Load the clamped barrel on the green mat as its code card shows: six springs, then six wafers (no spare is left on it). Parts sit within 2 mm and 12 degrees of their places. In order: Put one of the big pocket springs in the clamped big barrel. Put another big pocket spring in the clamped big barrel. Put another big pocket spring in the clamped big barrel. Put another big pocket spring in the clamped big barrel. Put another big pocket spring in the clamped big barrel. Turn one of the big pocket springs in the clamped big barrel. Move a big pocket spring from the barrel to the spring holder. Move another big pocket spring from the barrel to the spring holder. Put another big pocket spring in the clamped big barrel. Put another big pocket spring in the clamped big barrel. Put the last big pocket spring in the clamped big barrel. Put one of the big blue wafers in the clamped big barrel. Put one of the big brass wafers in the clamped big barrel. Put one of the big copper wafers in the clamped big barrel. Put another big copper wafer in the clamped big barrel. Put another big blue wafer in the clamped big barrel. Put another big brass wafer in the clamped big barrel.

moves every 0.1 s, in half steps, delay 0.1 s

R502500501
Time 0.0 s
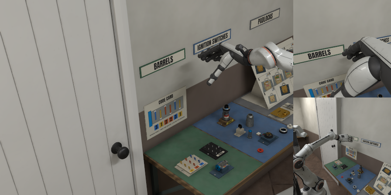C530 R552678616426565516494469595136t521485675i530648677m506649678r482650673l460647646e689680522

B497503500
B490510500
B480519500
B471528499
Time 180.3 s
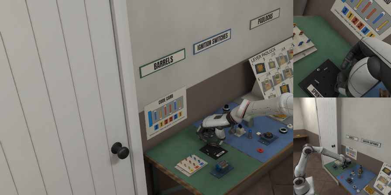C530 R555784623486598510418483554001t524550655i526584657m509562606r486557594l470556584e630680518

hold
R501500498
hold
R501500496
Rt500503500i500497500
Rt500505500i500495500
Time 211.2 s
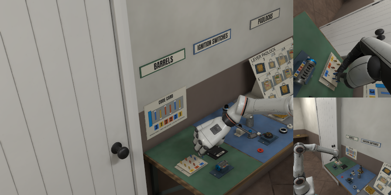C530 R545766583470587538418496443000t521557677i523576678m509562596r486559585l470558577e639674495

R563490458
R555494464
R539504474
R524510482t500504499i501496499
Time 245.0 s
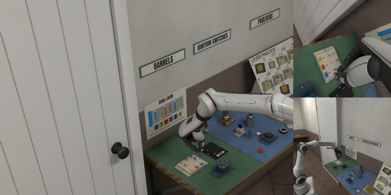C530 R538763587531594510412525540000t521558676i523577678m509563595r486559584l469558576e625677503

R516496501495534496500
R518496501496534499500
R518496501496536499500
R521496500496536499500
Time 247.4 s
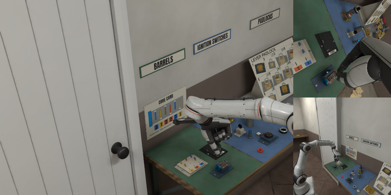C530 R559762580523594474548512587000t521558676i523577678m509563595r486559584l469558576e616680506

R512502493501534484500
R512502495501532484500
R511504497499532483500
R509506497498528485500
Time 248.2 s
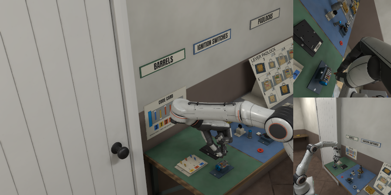C530 R563764578528589464582498558000t521558676i523577678m509563595r486559584l469558576e602689517

Ri500496498
R502500499m500499501r500500501l501500501
hold
R502500499m500500501
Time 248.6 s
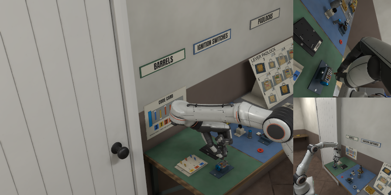C530 R563766577528588463583497556000t521558677i523576678m509563595r486559584l469558576e601690517

R502506499
R502514499
R502518499
R502514499
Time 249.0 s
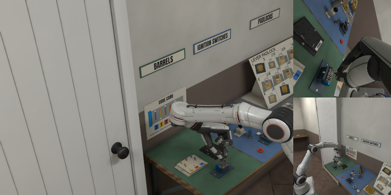C530 R563768577529588463583497556000t521558677i523577678m509563596r486559585l470558577e601690517

R502506499499500502500
R502500499
hold
R502498499500500500500
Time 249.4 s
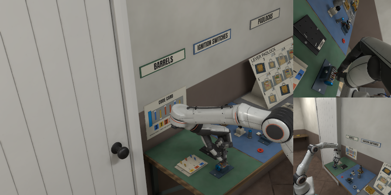C530 R563770577528588462583497556000t521558677i523577678m509563596r486559585l470558577e601691518

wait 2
R504500499
R504502499
R502504499
R502506499
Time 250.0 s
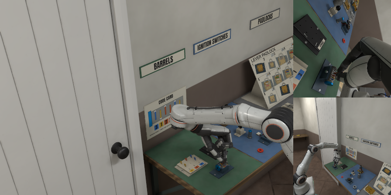C530 R563770577528588462583497556000t521558677i523577678m509563596r486559585l470558577e601691518

hold
Rt500503499i500497499m500500501
Rt500501500i500499500m500500501
Rt500499500i500501500m500500499
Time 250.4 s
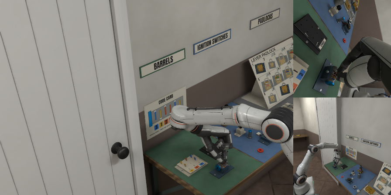C530 R563771577528588462583497556000t520558677i523577678m509563596r486559585l470558577e601691518

Rt500499500i500501500m500500499
Rt500498500i500502500
Rt500497500i499503500
Rt500493500i499506500m500500502r500500501l500500501
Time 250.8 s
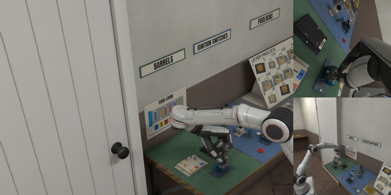C530 R563771577528588462583497556000t520555677i523579678m509563596r486559585l470558577e601691518

Rt501493500m500499505r500498504l500499502
Rm500498505r500497505l500499502
Ri500502500m500499505r500498504l500500502
Rm499500503r500500503l500500502
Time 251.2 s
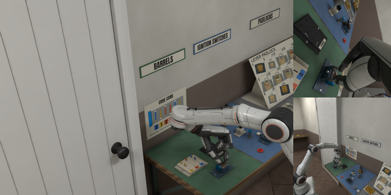C530 R563771577528588462583497556002t521549677i522584678m509561601r486556589l469557579e601691518

Rt500499500m499500503r500500503l500500502
Rm500500502l500500502
Rm500500502r500501502l501500502
Rl501500502
R502496499t500503500i500498500l501499503
R502482499500498500500t501503499m500500499l500499501
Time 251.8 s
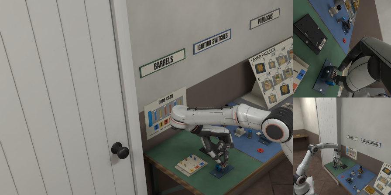C530 R563771577528588462583497556004t521548677i523585678m509561605r486557594l470557583e601691518

R502468501499494502500t500505499i500496499m500500496r499500496l500500497
R499472502500488506500t500501500i499500500m500501500r499500500l500499500
R497484503501480511500t500503499i500497499m500500499r500500499l501500500
R497490503500472513500m500500496r500501497l501501498
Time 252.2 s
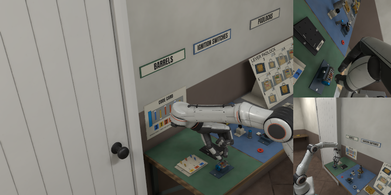C530 R563767577528589464580499560000t521552676i523581677m509562603r486557592l469556582e603689516

R497492503500470515500t500499500i500501500m500500501r500500501l500500501
R496494505499468516500t500501500i500499500m500500499r500500499l500500499
R496494507499466516500m500500497r500501497l500500498
R494494507497468516500r500500496l501501496
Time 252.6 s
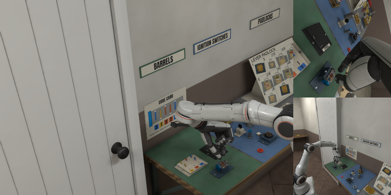C530 R561766579527591469564507577000t521553676i523581677m509562603r486557592l469556583e609684511

R494494507497468516500t500502500i500499500m500500496r500500496l501501497
R496494507497468516500t500497501i500503501m500500503r500499504l500500502
R496494507495466515500i499504501m500500503r500498504l499500504
R493494508493466515500m500500503r500499504l500500502
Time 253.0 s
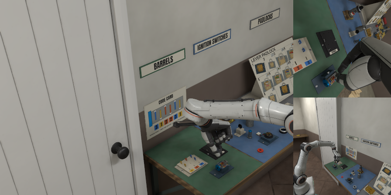C530 R559765581524593473539516591000t522553676i523580678m509562600r486557590l469557581e618679505

R491494510494466513500m500500503r500501502l501500502
R491496510495466511500m500500503r500501502
R491496510495466511500m500500503
R491496510493466510500l500499501
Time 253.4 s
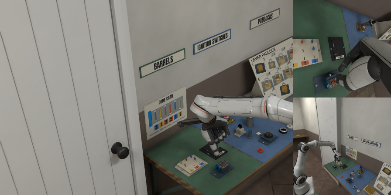C530 R557764583523594475515522596000t522552676i522582678m509562604r486557593l470557583e622677503

R491498510493466508500l500499501
R489498509494466507500
R488496507494464507500
R487496509496464505500
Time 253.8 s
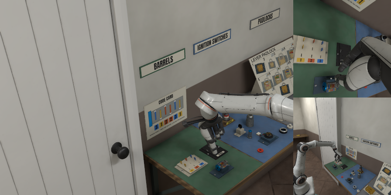C530 R554764585525594476488528595000t522551676i522582678m509562605r486557594l470556584e624677503

R489498509496466505500
R488500507497464503500
R486500506497464503500
R486498506498464501500
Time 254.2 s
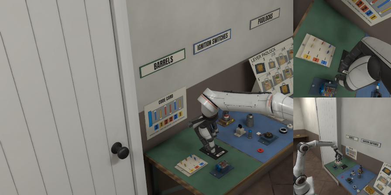C530 R551764587529594480462530587000t522551676i522582678m509562605r486557594l470556584e625677504

R488498505499466502500
R487500502501464502500
R487500502501464502500
R487500502504464501500
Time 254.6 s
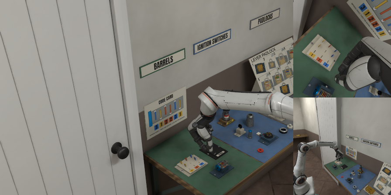C530 R547764589534594490437531571000t522551676i522582678m509562605r486557594l470556584e624677505

R487500500504466501500
R488500498503466503500
R490502499505464504500
R492502500507464504500
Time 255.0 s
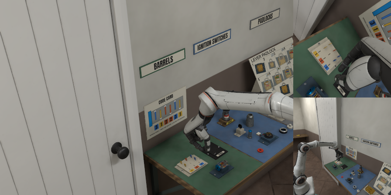C530 R544765590535594500421529555000t522551676i522582678m509562605r486557594l470556584e624677505

R492500500507466504500
R492498498507466506500
R492502498507466506500
R494502498507466506500
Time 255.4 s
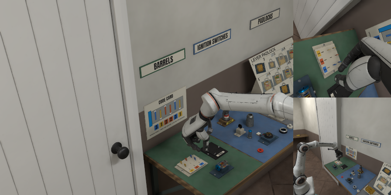C530 R541765590530594515409525532000t522551676i522582678m509562605r486557594l470556584e626677503

R496502499508466509500
R496502499507466511500
R496502499507466511500
R499504498507466511500
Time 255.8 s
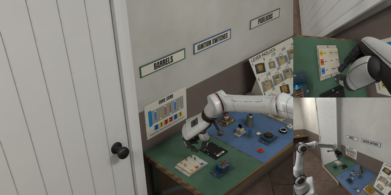C530 R539766591520594527402518508000t522551676i522582678m509562605r486557594l470556584e628676502

R499504498505468510500
R500504500505468510500
R499504502507466512500
R499504502506466514500
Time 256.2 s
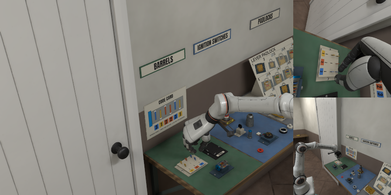C530 R537767591503593537402510481000t522551676i522582678m509562605r486557594l470556584e630675502

R499502502504466514500
R501504502504468514500
R503506505504470514500
R503508505502472513500
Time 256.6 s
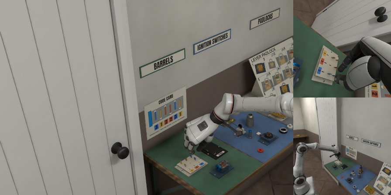C530 R535768592485591540408503460000t522551676i522582678m509562605r486557594l470556584e631676504

R501508504501476511500
R501516502500484506500
R502526501501492502500
R500528500
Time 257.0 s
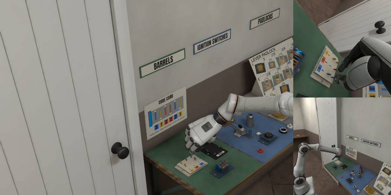C530 R535770593471588538417497445000t522551676i522582678m509562605r486557594l470556584e629677509

R501522498
R502512499500500500500
hold
hold
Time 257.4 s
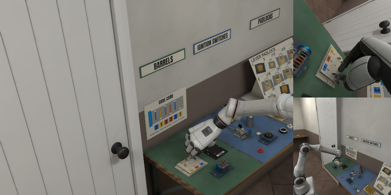C530 R534775593471588538418497443000t522551676i522582678m509562605r486557594l470556584e628678510

hold
R501504498
R501510498
R501514498
R501512498499498502500
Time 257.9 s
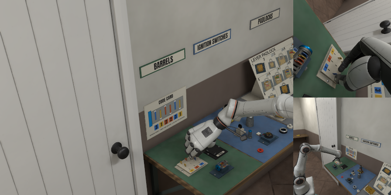C530 R534777593471588538418497443000t522551676i522582678m509562605r486557594l470556584e628678511

R502508499
R502502499500500500500
hold
Rt500499500
